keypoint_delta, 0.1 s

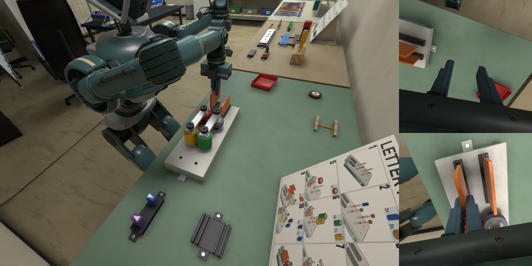R 48 403 654, 0 100 0, 90 0 -44, 5. L 76 299 839, 1 100 0, 36 0 93, 37. Base. Camera 542, -3 70 71, 100 5 0

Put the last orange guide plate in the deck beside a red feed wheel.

R499512501504499498495499502 L500500500 B500500500
